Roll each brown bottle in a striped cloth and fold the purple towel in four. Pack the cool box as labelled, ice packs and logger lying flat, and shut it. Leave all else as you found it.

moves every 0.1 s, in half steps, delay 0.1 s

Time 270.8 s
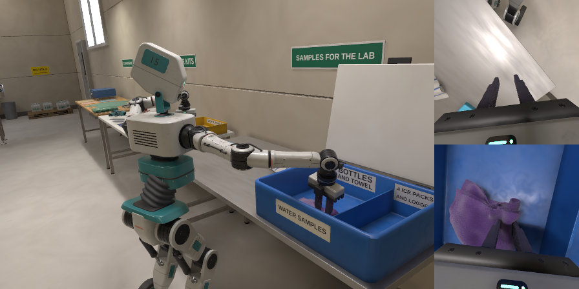C517 R595666524502597523552519417028e521598523 L445633753500600500400500505042e372574736

R500502498500500500492
hold
R502502500500500500492
hold
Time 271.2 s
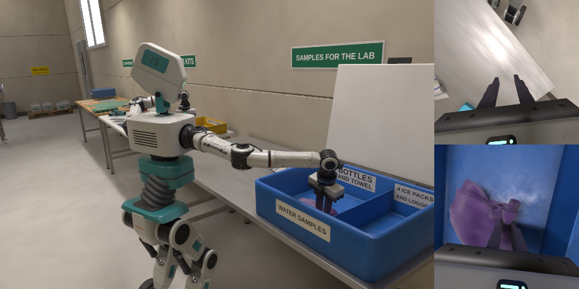C517 R595666524502597523552519417020e521598524 L445633753500600500400500505042e372574736

hold
R502492500500500500490
R502480498498500500490
R502468498498500498491
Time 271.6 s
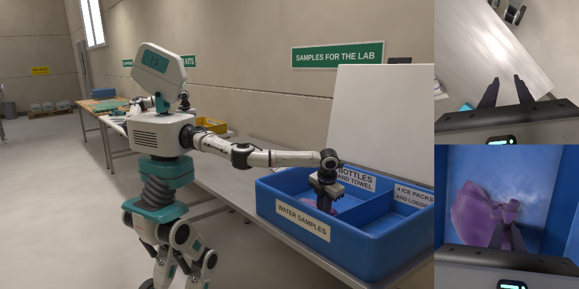C517 R596664523502597523553519417018e521598524 L445633753500600500400500505042e372574736

R504458497498500498491
R501452496498500500492
R500450500500500500492
R498446500500500498492e500492500
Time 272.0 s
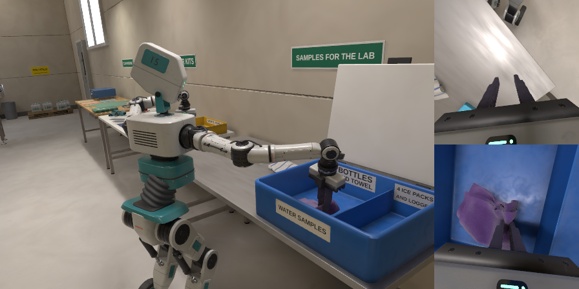C517 R596655523502598522553518417015e521595524 L445633753500600500400500505042e372574736

R496442501e498496500
R495440505
R493440507
R491442509e498474500
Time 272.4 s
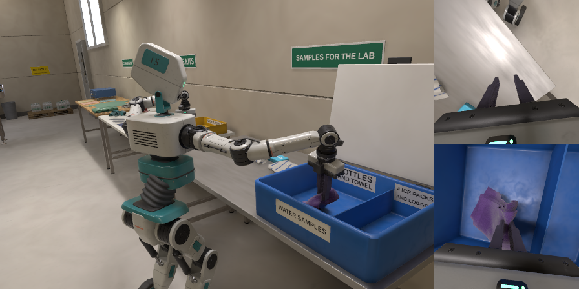C517 R595642524503598522553517417015e521593524 L445633753500600500400500505042e372574736

R490442512e496462499
R490442516500502500493e496460499
R489444518500502500493e494462499
R488454516500500502493e492464501
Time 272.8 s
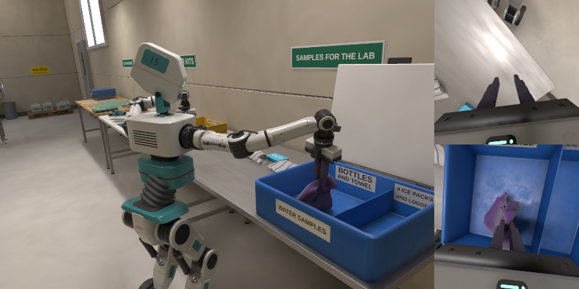C517 R593629526503598521552517417014e520586523 L445633753500600500400500505042e372575736

R492466511e492468503
R495478509e492480501
R499488504e498486502
R500494502
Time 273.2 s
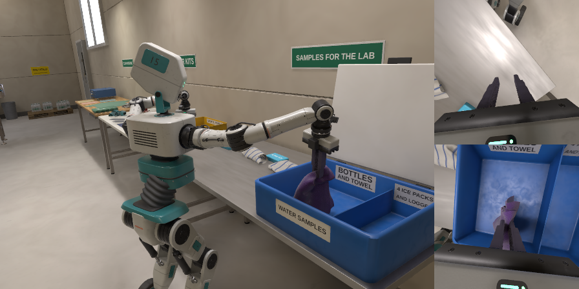C517 R591623529502598521553517417014e519580524 L445633753500600500400500505042e372574736

hold
hold
hold
hold
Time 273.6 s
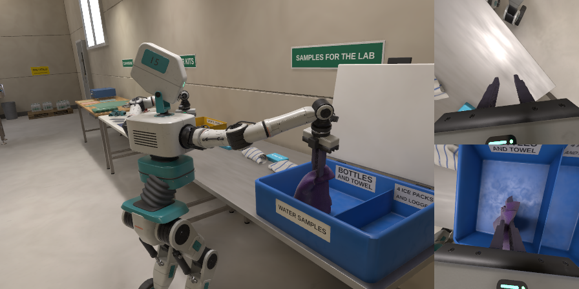C517 R591622529502598522553517417014e519579524 L445633753500600500400500505042e372575736

hold
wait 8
R493490509498500500500e496484499
R489478518496500503500e490470502
R480464527493500505500e491452508
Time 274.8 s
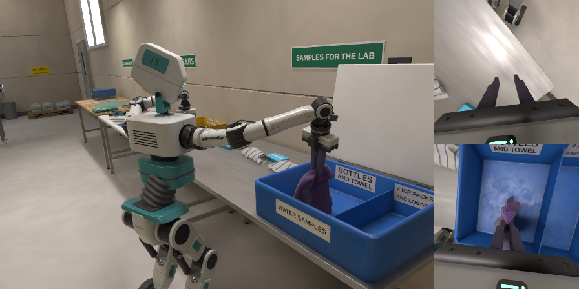C517 R591621530502598521553517417014e518577524 L445633753500600500400500505042e372575736

R475456536493498507500e488444512
R472458541493498507500e484442515
R471466545495500507500e480446513
R465478550495500505500e479460507
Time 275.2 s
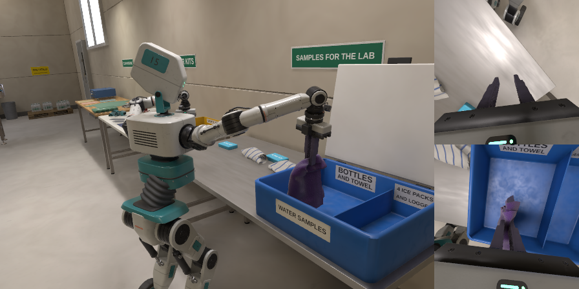C517 R585612538497599515553514416014e515566526 L445633753500600500400500505042e372574736

R462486551497498505500
R460494553
R462498553501500504500
R467500546
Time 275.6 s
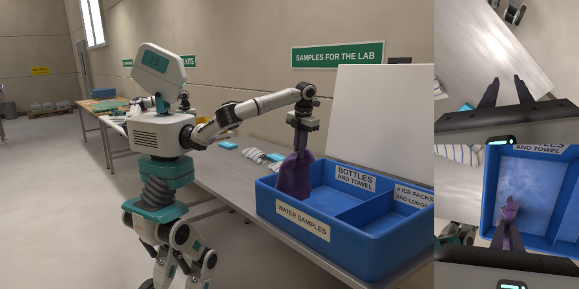C517 R577610550494599512553513416014e510560526 L445633753500600500400500505042e372575736

R475500534498500502500
R485498523
R492498511
R497500505
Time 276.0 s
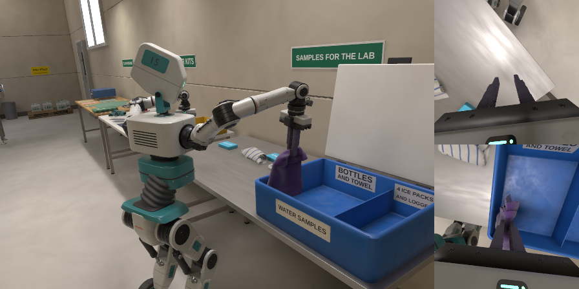C517 R573610557493599511553514416013e507558526 L445633753500600500400500505042e372575736

hold
hold
hold
hold
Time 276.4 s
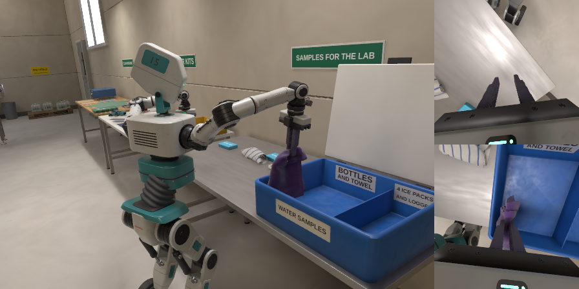C517 R572610557493599512553514416013e507558526 L445633753500600500400500505042e372575736

hold
hold
hold
hold
